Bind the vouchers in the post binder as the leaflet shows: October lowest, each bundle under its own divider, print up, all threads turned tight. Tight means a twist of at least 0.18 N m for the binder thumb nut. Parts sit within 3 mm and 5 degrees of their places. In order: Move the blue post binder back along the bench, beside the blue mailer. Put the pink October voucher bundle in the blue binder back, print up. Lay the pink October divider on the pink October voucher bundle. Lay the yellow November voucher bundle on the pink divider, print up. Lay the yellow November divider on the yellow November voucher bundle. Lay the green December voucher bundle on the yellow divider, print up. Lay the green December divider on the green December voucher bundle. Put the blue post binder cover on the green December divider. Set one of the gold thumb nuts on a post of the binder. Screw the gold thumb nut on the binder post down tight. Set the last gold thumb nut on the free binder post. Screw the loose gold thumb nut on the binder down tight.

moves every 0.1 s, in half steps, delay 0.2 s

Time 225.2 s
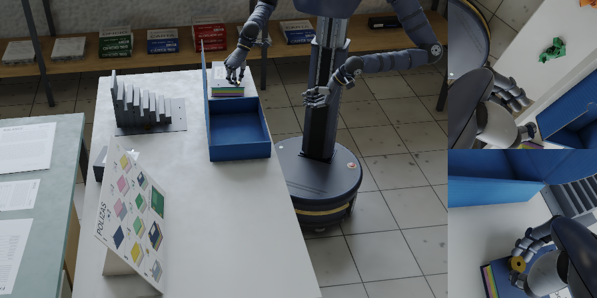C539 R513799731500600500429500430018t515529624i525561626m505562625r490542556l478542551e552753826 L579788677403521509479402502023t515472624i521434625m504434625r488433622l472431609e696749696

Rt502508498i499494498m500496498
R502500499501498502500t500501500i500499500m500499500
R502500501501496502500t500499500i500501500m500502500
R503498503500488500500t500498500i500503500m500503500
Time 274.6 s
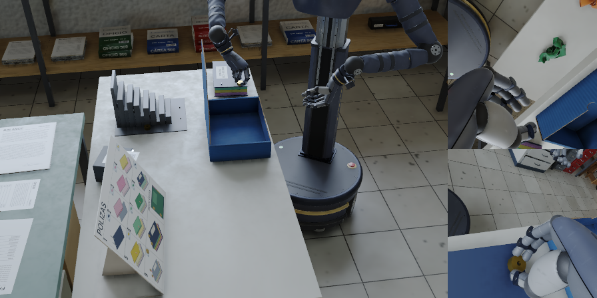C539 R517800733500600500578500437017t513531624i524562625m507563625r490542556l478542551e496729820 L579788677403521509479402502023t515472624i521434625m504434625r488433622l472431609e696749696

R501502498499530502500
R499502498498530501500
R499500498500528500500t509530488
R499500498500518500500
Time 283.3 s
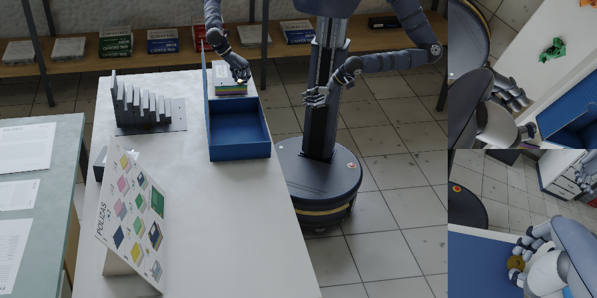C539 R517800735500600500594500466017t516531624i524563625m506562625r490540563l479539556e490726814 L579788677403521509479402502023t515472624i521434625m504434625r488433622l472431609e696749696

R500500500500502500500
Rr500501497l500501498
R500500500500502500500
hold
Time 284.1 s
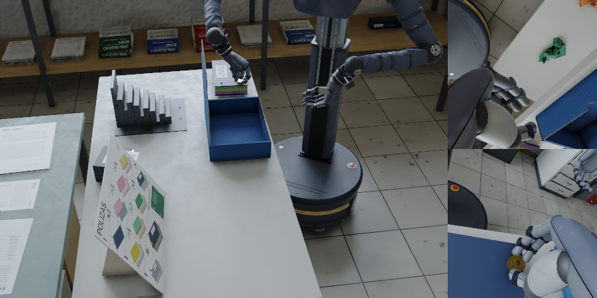C539 R517800735500600500593500464017t515531624i524563625m506562625r490541557l478541552e490726815 L579788677403521509479402502023t515472624i521434625m504434625r488433622l472431609e696749696

R502502499500502500500
R502502499500502500500
R500500500500504500500i497486495r500502499
R500500500500508500500
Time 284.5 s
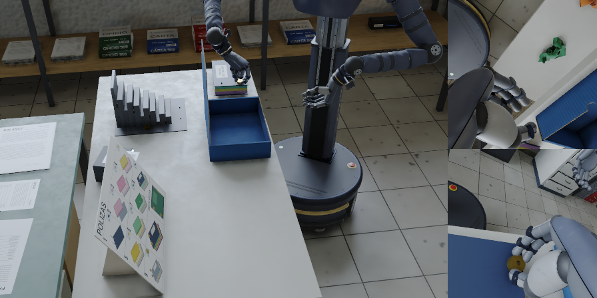C539 R517800735500600500593500462017t515531624i524563625m506562625r490542556l478542551e490726815 L579788677403521509479402502023t515472624i521434625m504434625r488433622l472431609e696749696

R499500498500514500500
R499500498500518500500
R499500498500518500500
R499502498500516500500
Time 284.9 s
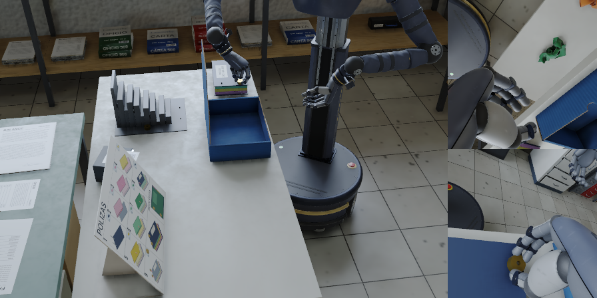C539 R517800735500600500590500457017t514531624i524563625m506562625r490543555l478542551e490725816 L579788677403521509479402502023t515472624i521434625m504434625r488433622l472431609e696749696

R499500498501516502500
R499500498501518502500t507528489
R499500498500518500500
R499502496498518501500
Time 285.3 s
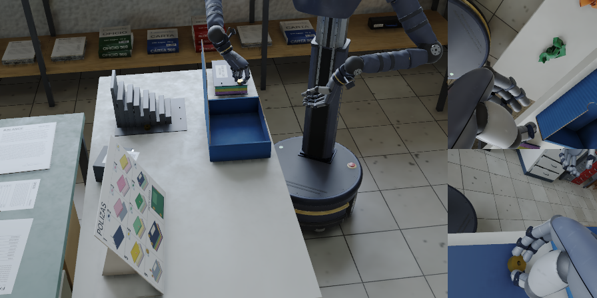C539 R517800735500600500584500446016t512531623i524562625m506563625r490543555l478542551e491723819 L579788677403521509479402502023t515472624i521434625m504434625r488433622l472431609e696749696

R499502496498516501500t510528489
R499500496500512500500
hold
Rt512529488
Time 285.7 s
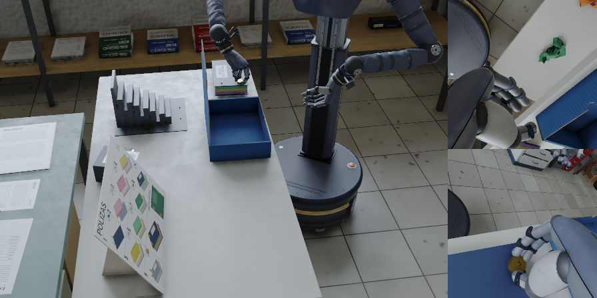C539 R517800735500600500577500436016t511531623i524561625m506563625r490543555l478542551e492722821 L579788677403521509479402502023t515472624i521434625m504434625r488433622l472431609e696749696

hold
hold
R499500498500510500500
R499502498500518500500t513529488i497487495
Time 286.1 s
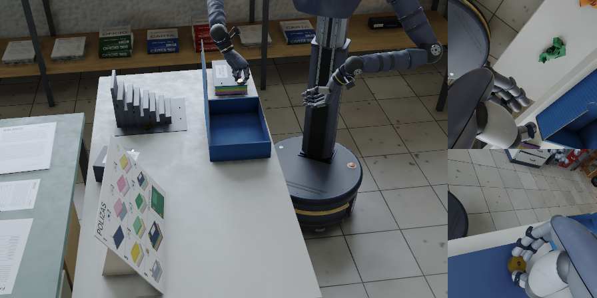C539 R517800735500600500576500435016t511531623i524561625m506563625r490543555l478542551e492722821 L579788677403521509479402502023t515472624i521434625m504434625r488433622l472431609e696749696

R499502498500522500500
R499500498500522500500t515529488
R499500498498522501500
R499500498498520501500
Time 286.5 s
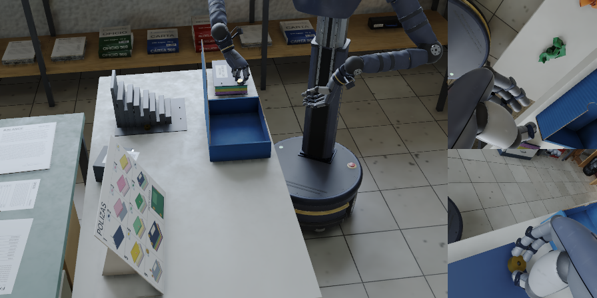C539 R517800735500600500568500427016t510531623i525561625m506563625r490543555l478542551e493722823 L579788677403521509479402502023t515472624i521434625m504434625r488433622l472431609e696749696

R499500498500514500500t516529488i496486495
hold
hold
R500500500501510502500
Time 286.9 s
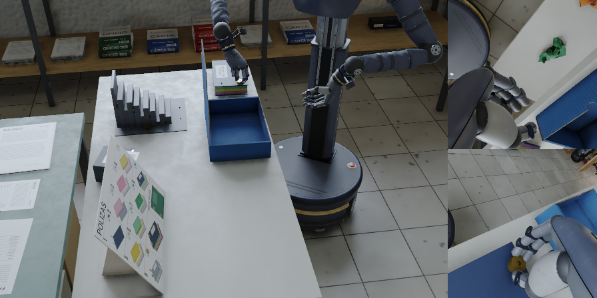C539 R517800735500600500560500420016t511531623i525561625m506563625r490543555l478542551e496722826 L579788677403521509479402502023t515472624i521434625m504434625r488433622l472431609e696749696

R500500500501518502500t516530487i496485494
R500502500500520500500
R503502503500518500500
R503502503500514500500
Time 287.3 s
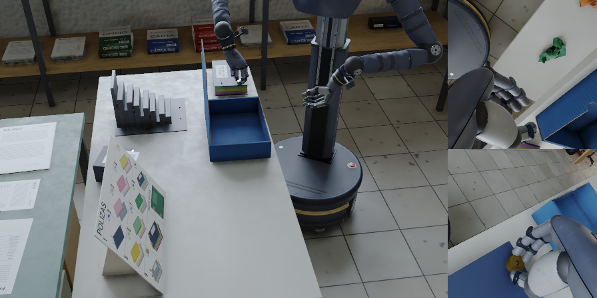C539 R516800735499600500554500416016t513531624i524563625m506560624r490543555l478542551e497722827 L579788677403521509479402502023t515472624i521434625m504434625r488433622l472431609e696749696

hold
hold
R500500500500500500500t516530487i497482493m500490495
hold
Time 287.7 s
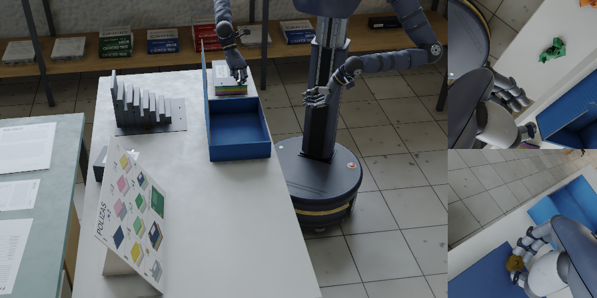C539 R516800735500600499547500412016t513531624i524563625m506560624r490543555l478542551e500724829 L579788677403521509479402502023t515472624i521434625m504434625r488433622l472431609e696749696

hold
hold
R500500500500500500500
hold
Rm500492497
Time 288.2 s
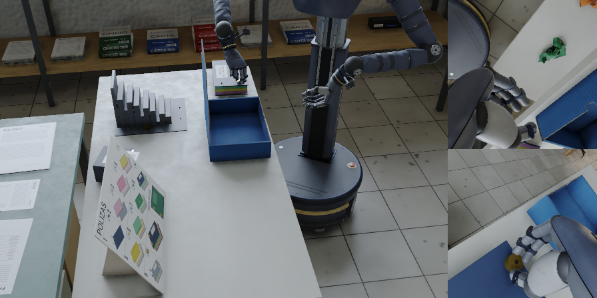C539 R516800735499600499548499412015t514531624i524564625m506559624r490543555l478542551e499724829 L579788677403521509479402502023t515472624i521434625m504434625r488433622l472431609e696749696

R502500501i496480492m500495498
Rt512528488i496481492
R507500502t503512496i498490497m500502501
R507500504502500499500t496498501i501499500m500504502
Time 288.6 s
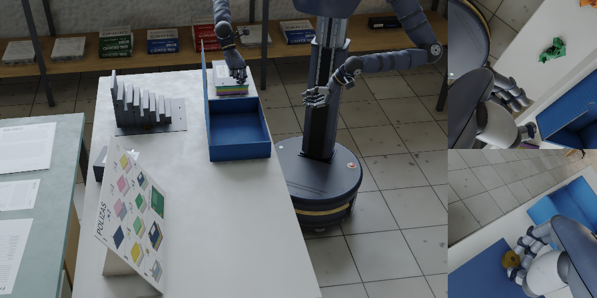C539 R515800735499600499548499413011t520534623i523566625m506552621r490543555l478542551e499723829 L579788677403521509479402502023t515472624i521434625m504434625r488433622l472431609e696749696

R507502504502498499500t496496500i501500500m500506501
R506502505502496499500t498495500i501501500m500505501
R503502503502496499500t499495500i501502500m500505501
R501500502500496500500t500491500i501507499m500512501r500498502l500499502
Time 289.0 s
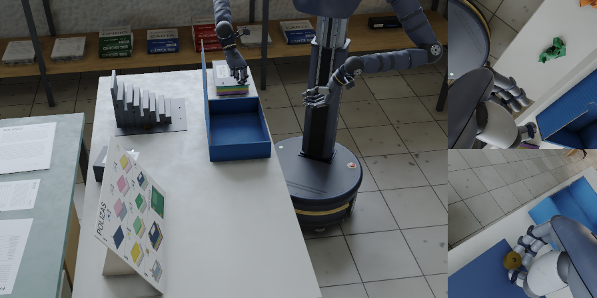C539 R517800735500600500550500413018t516529624i524568626m506558622r490543555l478542551e499723828 L579788677403521509479402502023t515472624i521434625m504434625r488433622l472431609e696749696

R501496502500496500500t500491500i500510499m500517502r500499504l500499503
R500488500t500497501i499503500m500513502r500498507l501498506
R499476498t500494500i499505500m500509501l501500504
R500464500t500487500i500511500m500512500r500500504l501500502
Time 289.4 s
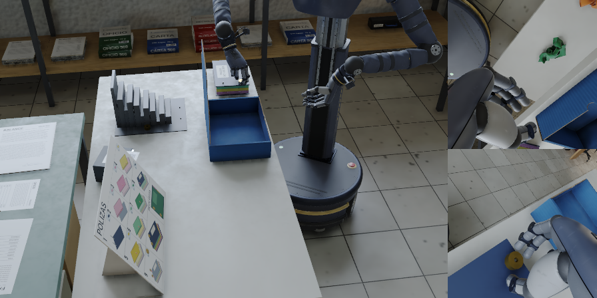C539 R517799735500600500552500414039t515521624i524576625m506574624r490542560l478540554e498722828 L579788677403521509479402502023t515472624i521434625m504434625r488433622l472431609e696749696

R500462500i500510500m500510500r500500502l500500502
R500464500r500500502
R500476500
R500490500r500500502l500500502
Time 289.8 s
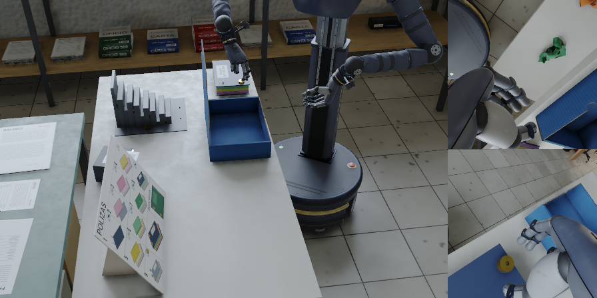C539 R517793735500600500552500414060t515510624i524585625m506584625r490541564l478540557e496719829 L579788677403521509479402502023t515472624i521434625m504434625r488433622l472431609e696749696

Rr500499501
Rr500499501l501500501
Rl501499501
Ri500502500m500499500
Rt500495501i498507501m499487496
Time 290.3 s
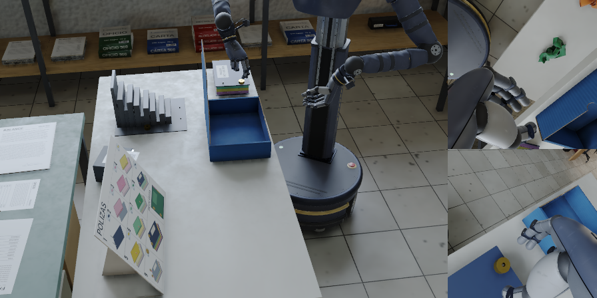C539 R517790735500600500552500414062t515508624i524585625m506585625r490540566l479539559e495717829 L579788677403521509479402502023t515472624i521434625m504434625r488433622l472431609e696749696

Rt500488501i495512501m499470480
Rt500484500i493517499m500464463
Rt500486498i494513497m501474461
Ri496507498m501488474
Rt500496499
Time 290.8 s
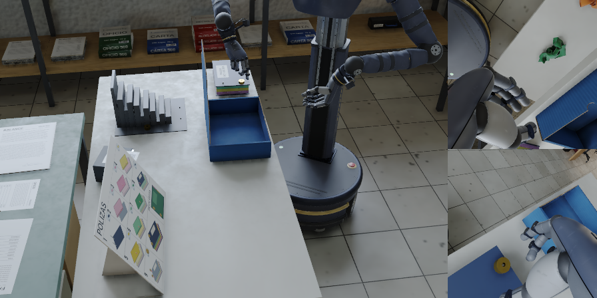C539 R517790735500600500552500414067t515493625i518601625m505550596r490540566l479539560e495717829 L579788677403521509479402502023t515472624i521434625m504434625r488433622l472431609e696749696

Rm500499493
Rt500502500
R484494503499506496500t500514502i500492502
R456488505500514492500t500516501i500489501
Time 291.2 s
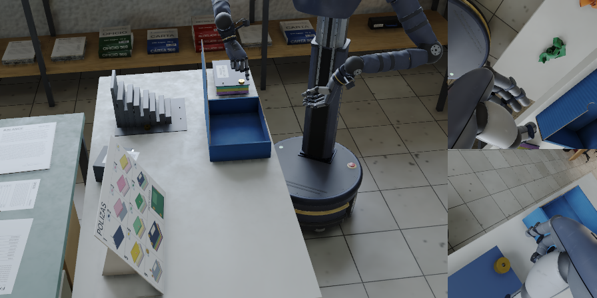C539 R517790735500600500552500414072t515488623i515605624m506543577r490540566l479539560e495717829 L579788677403521509479402502023t515472624i521434625m504434625r488433622l472431609e696749696

R427484508500522487500t500514501i500488501
R407480510499528484500t500511500i500489500
R395482511499532484500t500513500i500488500
R390486509501534483500t500513500i500488500
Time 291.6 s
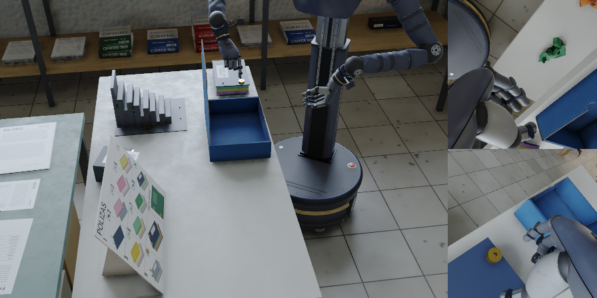C539 R508788736505600500543497410050t516503625i515594625m506543575r490540566l479539560e496714831 L579788677403521509479402502023t515472624i521434625m504434625r488433622l472431609e696749696

R390490504502534485500t500510500i500488500
R390494502502534487500t500502500i500494500
R391500498504536486500t500501500i500495500
R390504496507536488500t500502500i500496500
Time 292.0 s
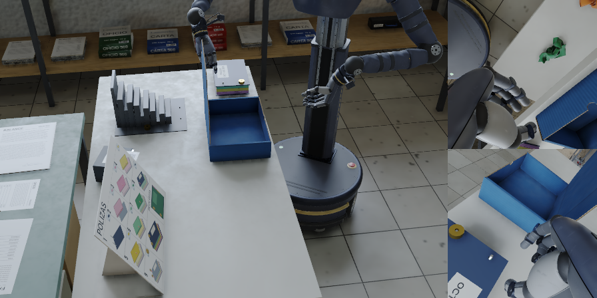C539 R486785737518598497520493402029t515518625i515579625m506543575r490540566l479539560e497715832 L579788677403521509479402502023t515472624i521434625m504434625r488433622l472431609e696749696

R391506494507536489500t500506499i500492499m500500499r500500499l500500499e463494461
R391508492506536492500t500502500i500498500r500500501e461492455
R391510487508536493500r500500501
R393508485511536495500
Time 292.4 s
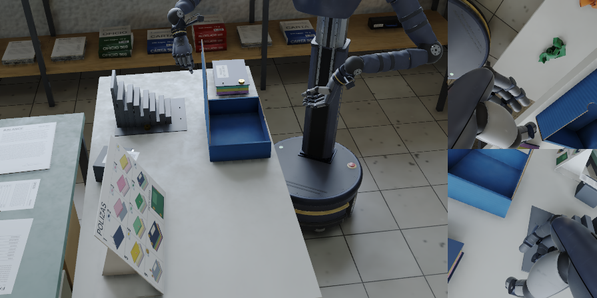C539 R462785736527596495493497400023t515520625i516573625m506543574r490540566l479539560e491716825 L579788677403521509479402502023t515472624i521434625m504434625r488433622l472431609e696749696

R392506483511536496500
R394502482514536498500l500500501
R400498482516534499500r500500499
R404492481517534501500
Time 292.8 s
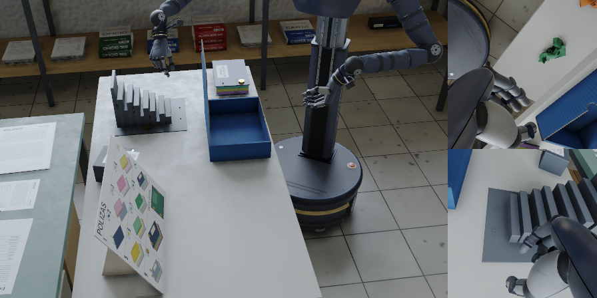C539 R439787733530595494467505406023t515520625i516573625m506543574r490540567l479539559e483716812 L579788677403521509479402502023t515472624i521434625m504434625r488433622l472431609e696749696

R411484481520532504500
R418476485523532508500
R429470488524530509500
R436466490524528511500
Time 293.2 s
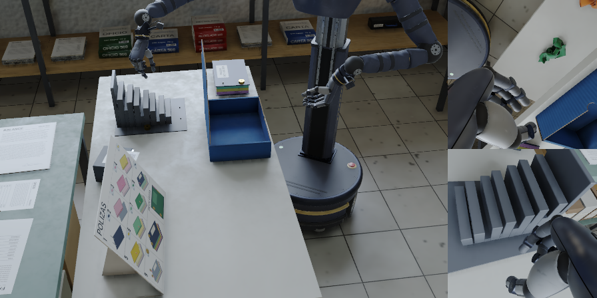C539 R418785729530595498445516418023t515520625i516573626m506543574r490540566l478539560e478718796 L579788677403521509479402502023t515472624i521434625m504434625r488433622l472431609e696749696

R446462494525528513500
R456460499526526515500
R465460502524526518500
R473460506523524520500
